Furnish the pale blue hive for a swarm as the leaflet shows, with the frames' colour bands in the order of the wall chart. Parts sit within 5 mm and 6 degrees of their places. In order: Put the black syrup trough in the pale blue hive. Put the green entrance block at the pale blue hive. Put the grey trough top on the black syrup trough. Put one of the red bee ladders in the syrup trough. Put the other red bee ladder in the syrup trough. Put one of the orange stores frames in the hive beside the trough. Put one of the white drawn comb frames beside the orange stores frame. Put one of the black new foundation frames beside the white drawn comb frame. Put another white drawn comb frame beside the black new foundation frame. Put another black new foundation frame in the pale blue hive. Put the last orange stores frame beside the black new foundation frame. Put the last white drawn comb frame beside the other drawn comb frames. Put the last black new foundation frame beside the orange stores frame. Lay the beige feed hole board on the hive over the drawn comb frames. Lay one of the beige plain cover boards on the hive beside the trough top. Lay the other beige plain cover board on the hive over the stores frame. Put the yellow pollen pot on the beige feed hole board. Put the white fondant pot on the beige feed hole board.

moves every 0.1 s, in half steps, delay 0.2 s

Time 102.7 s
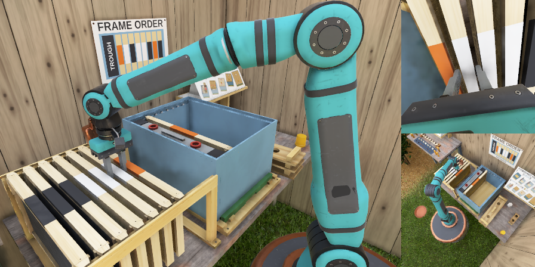C526 R434615415500600500434500425026

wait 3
R502468501
R502436501
R502394501
R504360500
R503342499501500503500
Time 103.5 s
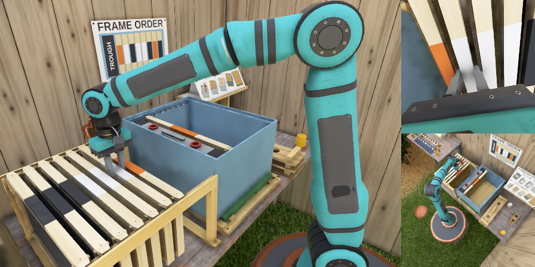C526 R434611415501600500434501425027

R503336499
R503334499
R502336501
R502336501
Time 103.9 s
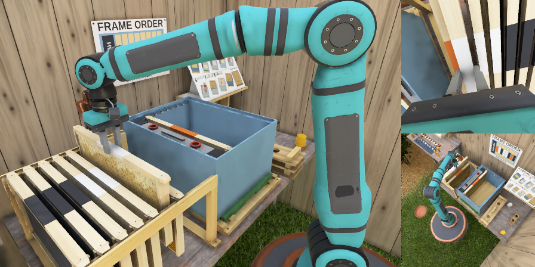C526 R434589415500600500434500425027

R502338504
R507340508499500502500
R514348520
R531378546
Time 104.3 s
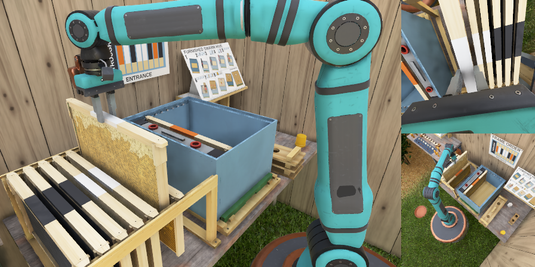C526 R434564415500600500434500425027

R552412574
R571448601
R585470616
R592484625
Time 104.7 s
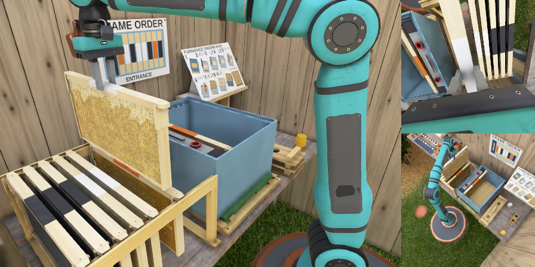C526 R440546424500600499434500425027

R594492628
R593498630
R593500630
R594500628
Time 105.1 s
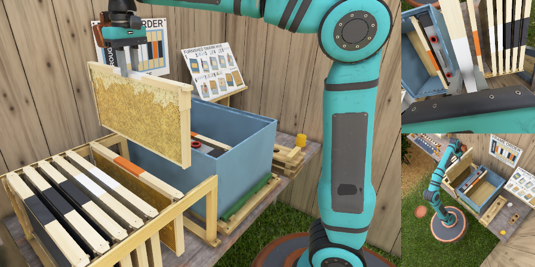C526 R452544441500600499434499425027

R594502628
R594502628
R594502628
R596504629
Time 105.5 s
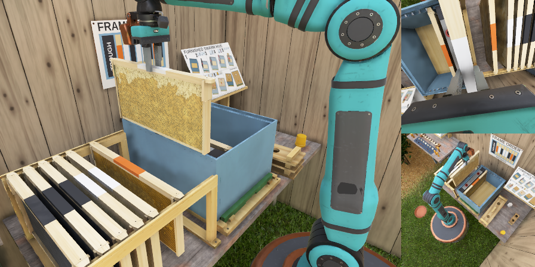C526 R466545461500600499434499425027

R594506626
R585510613
R571512594
R551512564
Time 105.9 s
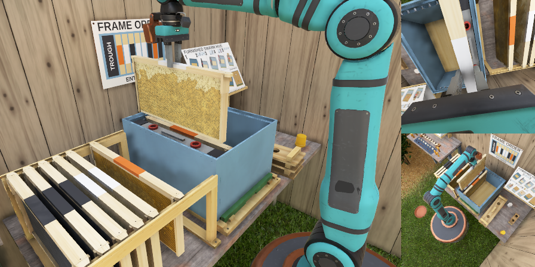C526 R480546481499600499434499425027

R533510540
R519506520
R510502510
hold
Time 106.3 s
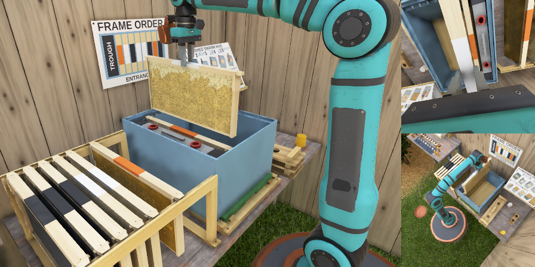C526 R488549491500600500434499425026

hold
R501496498
hold
hold
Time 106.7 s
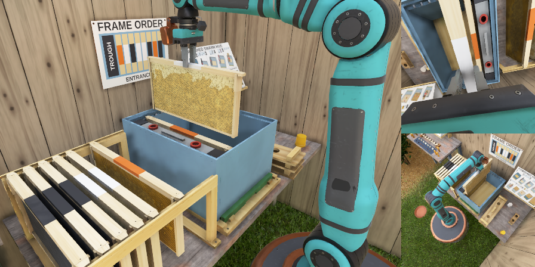C526 R488550493500600500434499425026

hold
hold
R499494495
R500494493
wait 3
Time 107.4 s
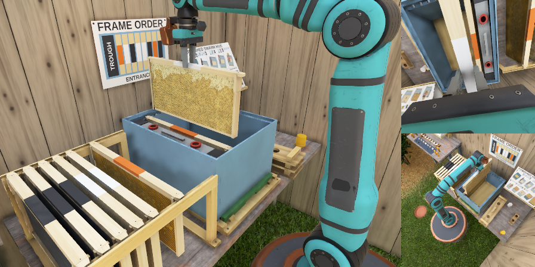C526 R488550492500600500434499425026

hold
R501514498
R501538498
R501574498
R499602497
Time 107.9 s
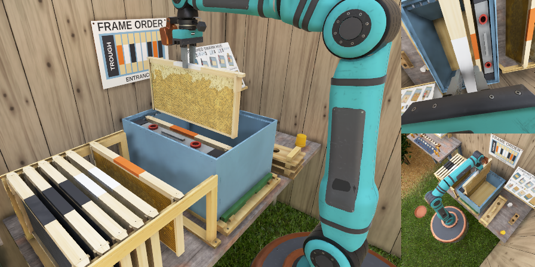C526 R488552492499600500434500425026

R500622496
R500632496
R500634496501498498500
R500634496
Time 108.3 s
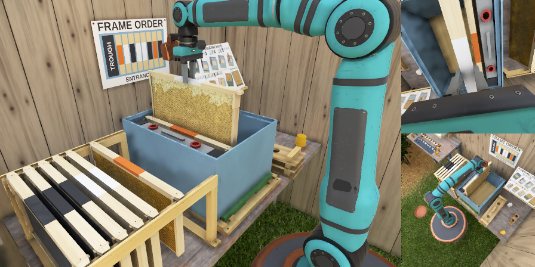C526 R488569492499600500434500425027

R500634496
R500634496498500499500
R501624498
R501612498
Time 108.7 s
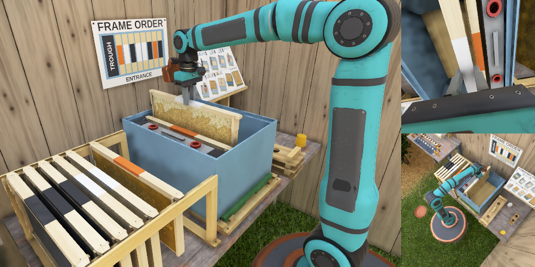C526 R488591492500600501435500424027

R501592498
R502574497
R500550496
R500532496
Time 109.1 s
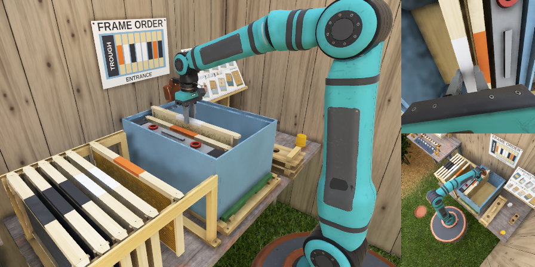C526 R488608492500600500434500425027

R499520495
R499514495
hold
R501508498500500500510
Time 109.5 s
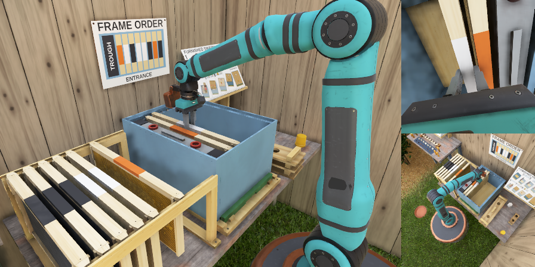C526 R487613491500600500434500425027

R501504498502500501503
R499504497
hold
hold
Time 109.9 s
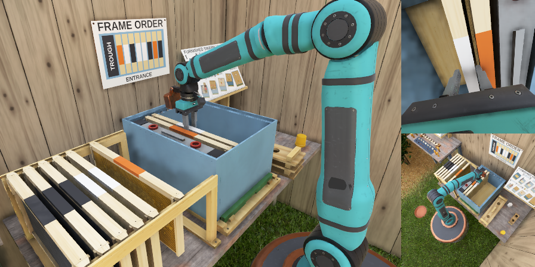C526 R487614491500600500434500425030

hold
hold
hold
hold
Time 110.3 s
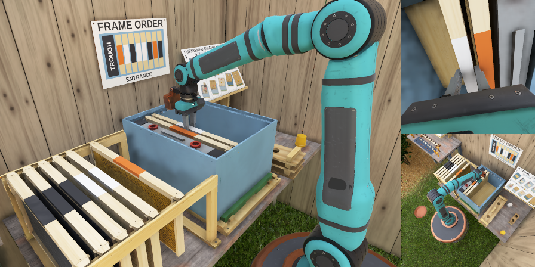C526 R487614491500600500434500425030

hold
hold
hold
hold
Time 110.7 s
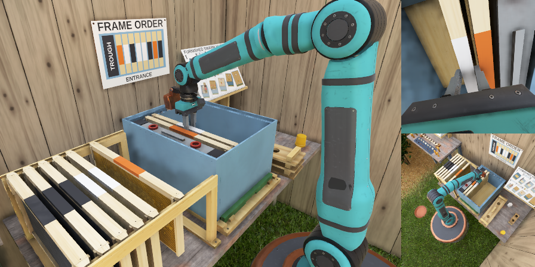C526 R487614491500600500434500425030

hold
hold
hold
hold
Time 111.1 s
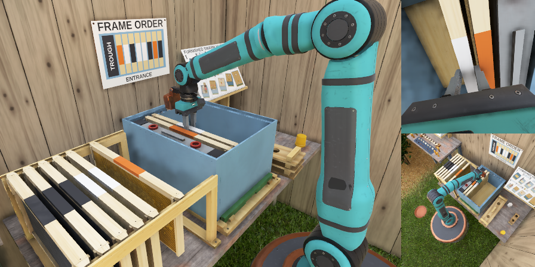C526 R487614491500600500434500425030

hold
hold
hold
R501470498
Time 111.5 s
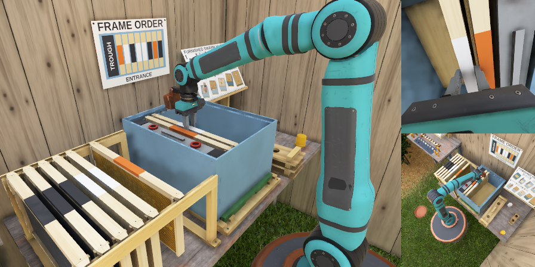C526 R487614491500600500434500425030

R499442497
R497414494
R489406482
R469424457
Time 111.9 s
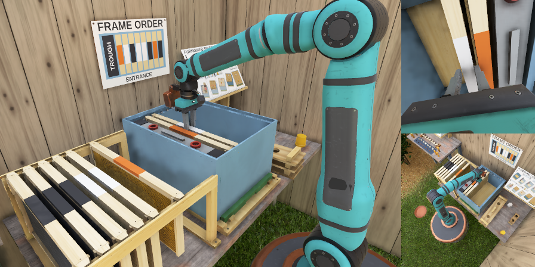C526 R487608491500600500434500425030

R446448425500500500505
R426476400
R415494384
R411504377
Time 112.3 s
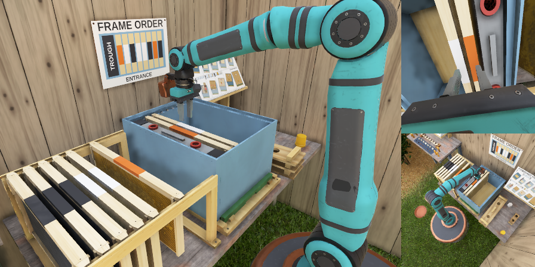C526 R481599483500600500434500425035

R409508374
R409508374
R409508374
R408506375
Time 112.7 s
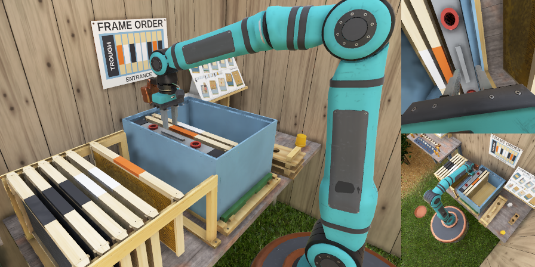C526 R467600464501600501434501425035

R408504375
R408500375
R408498375
R409498374
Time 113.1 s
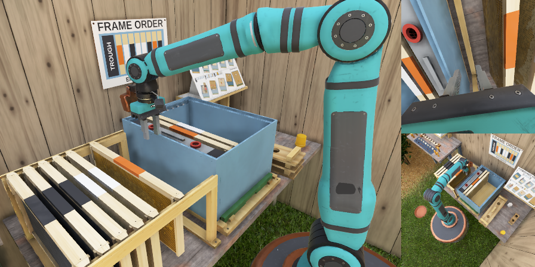C526 R453601445501600501434501425035

R409498374
R408498375
R408496375
R408498375
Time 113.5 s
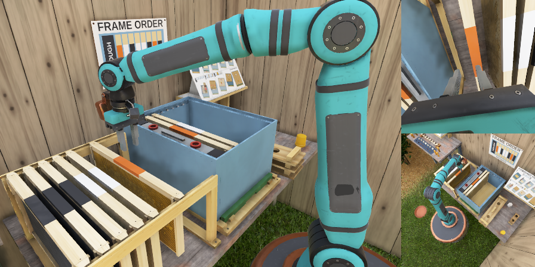C526 R439600426501600501434501425035

R410498376
R410502376
R412506380
R423512393
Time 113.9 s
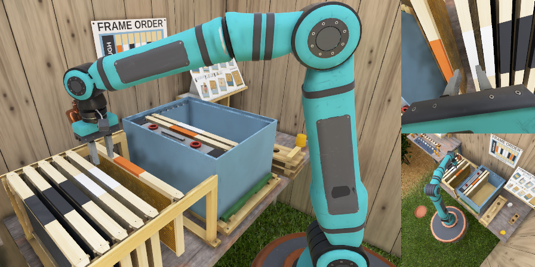C526 R424601407501600501434501425035

R439518414
R461520443
R479518469
R492514486
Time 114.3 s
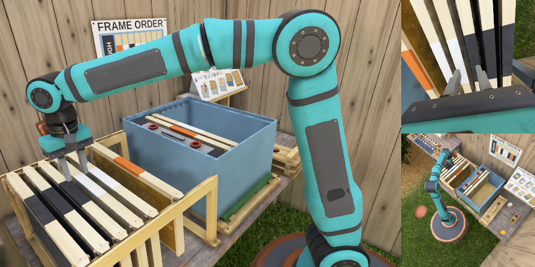C526 R413603392501600501434501425035

hold
hold
hold
R502498501
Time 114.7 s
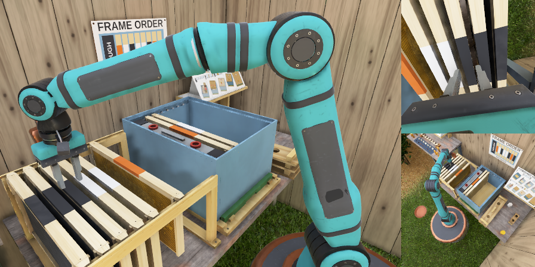C526 R412605390500600500434500425035

hold
R502498501
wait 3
R503496502
hold
R504496505
hold
hold
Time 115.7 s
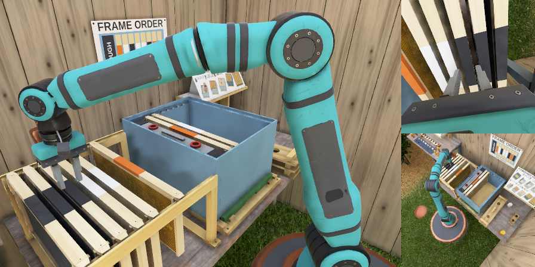C526 R412605390500600500434500425035

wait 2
R504514498
R505532499499502502500
R505544499
R503544499
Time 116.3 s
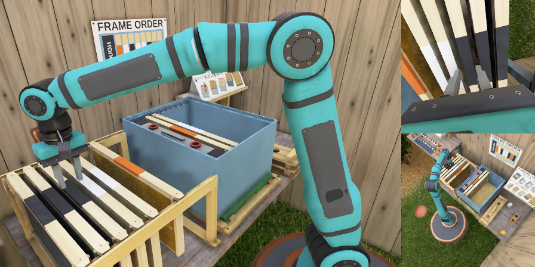C526 R412606390500600500434500425035

R503536499
R503532499
hold
hold
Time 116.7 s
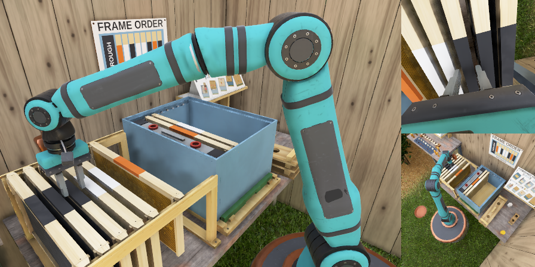C526 R413613390500600500434500425035

R502502501
R502498501500500500481
hold
hold
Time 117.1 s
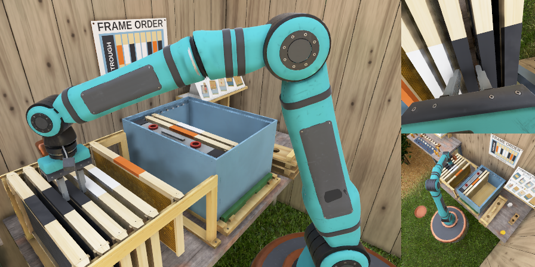C526 R413615390500600500434500425035

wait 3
R502468501
R502436501
R503392499
R503360499
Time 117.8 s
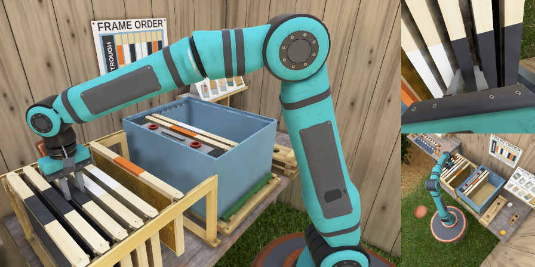C526 R412615390500600500434500425026

R503344499
R502336501
R502336501
R502336501
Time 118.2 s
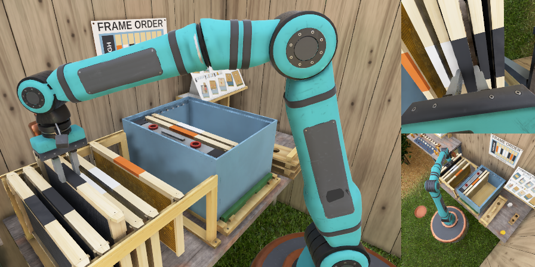C526 R413595390500600500434500425026

R503336502
R505338503
R513340514499498502500
R522348529498498503500
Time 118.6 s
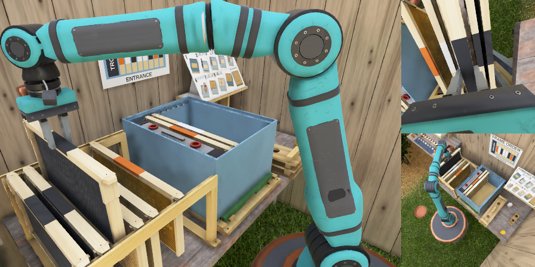C526 R412570390500600500434500425026

R542376559
R564410585501500503500
R582446610
R594468621503500499500
